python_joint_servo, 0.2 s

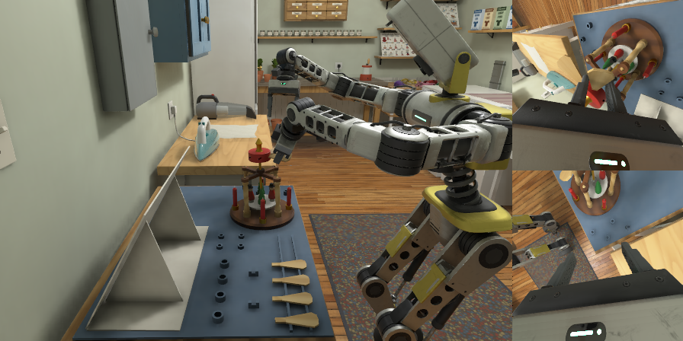R joints 96 54 -69 83 -75 101 -41, 492 -274 298, 9 33 -94, 97 -26 0, 83. L joints 93 31 -85 90 -78 56 -140, 520 -7 228, 21 -62 -76, 36 77 -53, 30. Torso joints 368. Base. Camera 601 1005 562, -1 -94 -35, -100 1 0
right.servo_j([1.669, 0.943, -1.200, 1.444, -1.316, 1.771, -0.716])
right.gripper.move(0.083)
left.servo_j([1.619, 0.541, -1.491, 1.579, -1.368, 0.981, -2.444])
left.gripper.move(0.030)
torso.move(0.368)
base.move(0.000, 0.000, 0.000)

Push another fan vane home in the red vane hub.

left.servo_j([1.646, 0.534, -1.522, 1.618, -1.439, 0.955, -2.295])
left.gripper.move(0.000)
